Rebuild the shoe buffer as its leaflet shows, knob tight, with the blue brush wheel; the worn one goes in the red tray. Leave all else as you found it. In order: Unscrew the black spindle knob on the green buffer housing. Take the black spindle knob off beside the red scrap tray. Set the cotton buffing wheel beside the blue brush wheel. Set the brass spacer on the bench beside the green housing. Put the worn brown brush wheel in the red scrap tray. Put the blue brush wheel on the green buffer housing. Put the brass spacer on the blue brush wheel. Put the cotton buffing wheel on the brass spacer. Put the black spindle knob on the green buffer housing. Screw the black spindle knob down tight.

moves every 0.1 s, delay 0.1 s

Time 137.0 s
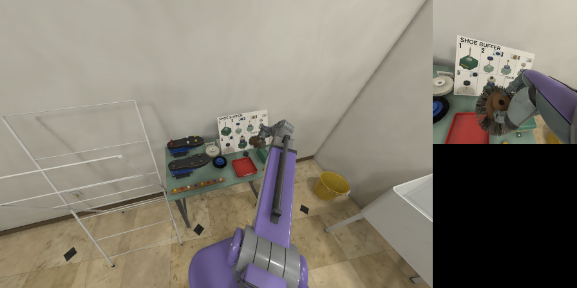C545 R568654419467594506516499599015t516520622i518567623m507533570r492529564l483531557e574610365

R470546484500487501500t503520495i502481496
R477551487500490501500t501519495i503483496
R484555491500493500500t501521494i503481495
R490555494t500519495i502483496
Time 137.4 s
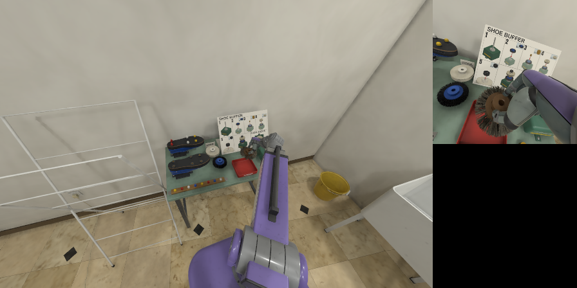C545 R554674412466594500498500600016t518519622i515567623m507533570r492529564l483531557e568624361

R495550497500498500500t501521495i503482496
R498541498t501529491i504473492
R500530499t502536486i506465487
R501518499t502534487
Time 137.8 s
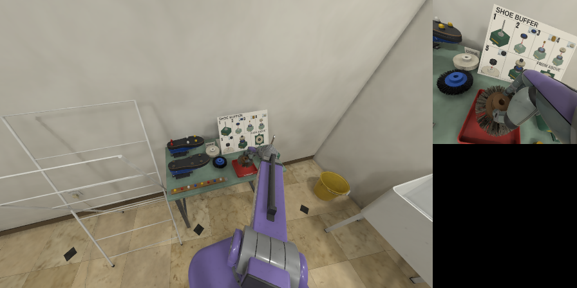C545 R552693411466594499495500600015t518520622i515568623m507533570r492529564l483531557e567641361

R500507499t502535487i507464487
R500501499t502534487
Rt502532489i506467489
Rt501529490i505470490
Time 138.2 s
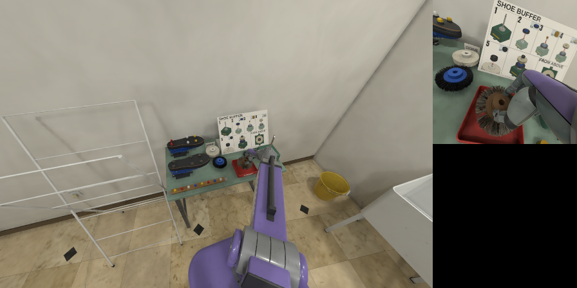C545 R553696411466594499495500600015t518520622i515567623m507533570r492529564l483531557e567645361

Rt501526492i505472492
Rt500524493i504475493
Rt501523494i500476494
Rt503521494i499477494
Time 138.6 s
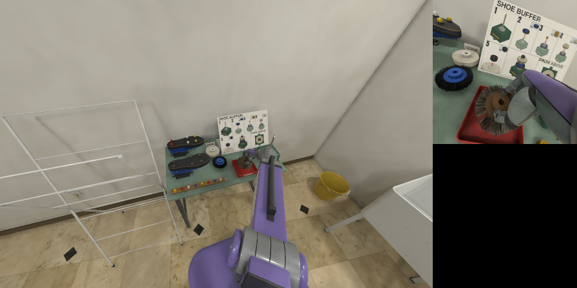C545 R553696411466594499495500600015t516520622i519568623m507533570r492529564l483531557e567644361

R500500500t503520495i501479495
R501507502t502519496i502485497
R501514504t501518496i502487497
R501519504
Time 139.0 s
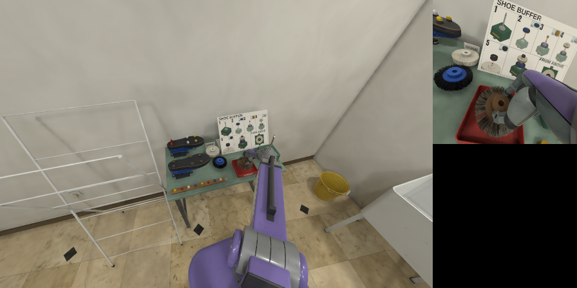C545 R553697411466594499495500600017t517518623i515566623m507533570r492529564l483531557e567645361

R501520502
R501518500t501522495i502485497
R500514499t501524494i502483496
R500507500t501523494
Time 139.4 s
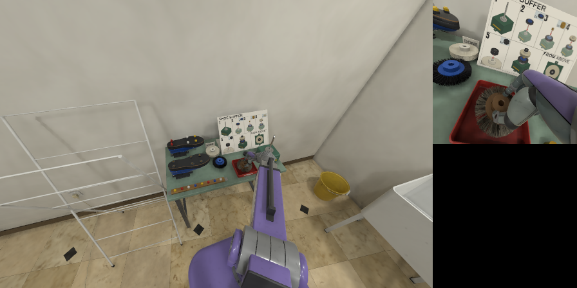C545 R553706412466594499495500600017t517518623i515566623m507533570r492529564l483531557e567652363

R500502500t501522494
Rt501523494i503480495
Rt501526492i504477494
Rt501528491i504475493
Rt500514497i501487498r500500499
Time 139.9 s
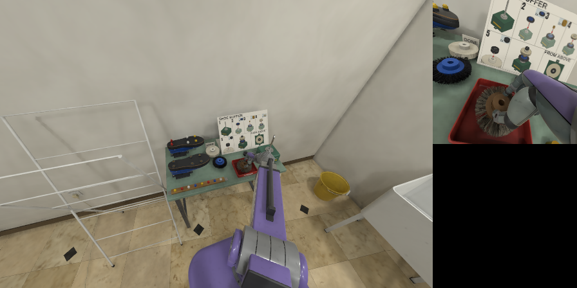C545 R553707412466594499495500600016t517519622i515567623m507533570r492529564l483531557e567653363

Rt500499500i499500500r500499500
R500499500i500501500r499500500
Rt500499500r500500499
R500494500i500501500r500501500
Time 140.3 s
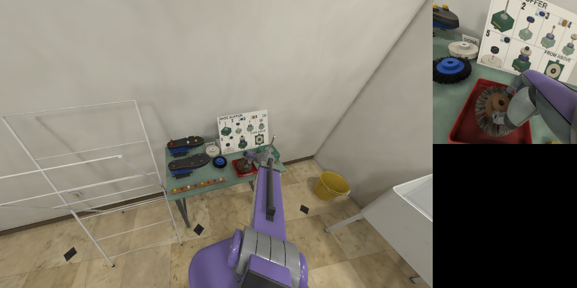C545 R553706412466594499495500600019t517517622i515568623m507533570r492528565l483531557e567653363

R500485499t500499500i500501500
R496478500t500496500i500505500m500500501
R489477502500501500500t499494500i500512500m500502505r499501504l500500502
R479484504500502500500t498492500i500513500m500501510r499501506l500500509
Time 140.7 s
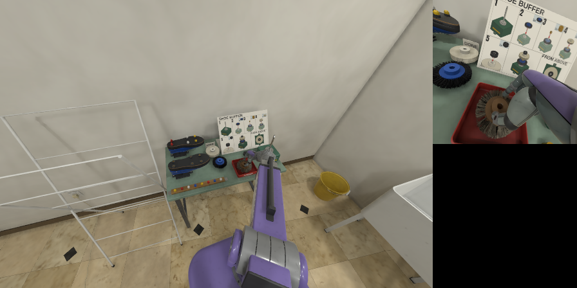C545 R553702412466594499495500600021t517516622i515570623m507533570r492529565l483531557e567649362

R470492506500503500500t498493500i500511500m500502512l500500506
R461499507500504500500t499496500l500501509
R453501509500504501500t499500500m500501503r500501503
R448501510500505501500t500502500m500501503r500501503l500501506
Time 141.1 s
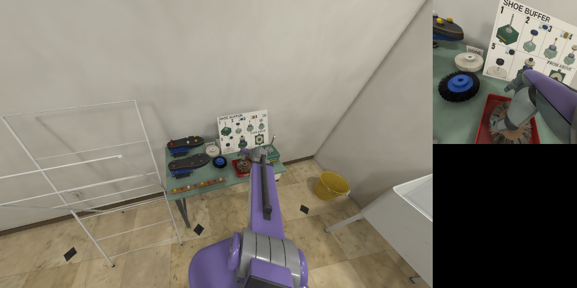C545 R539698415466594500500500600037t515507622i515584623m507535583r491530573l482531565e557646363

R445501511500505500500t500503500r500501503
R447501510500505500500m499501503r500500502
R452501509501504500500r500500502l500501502
R462501508501504501500m500501502l500501502
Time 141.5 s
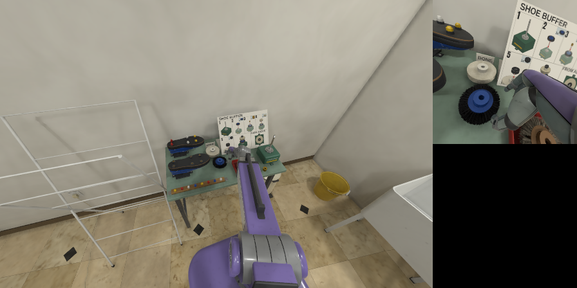C545 R519699419466594502506501600035t515510622i515585623m506536586r492531577l482532569e539646366

R472500505
R483500503
R493499501500501500500
hold
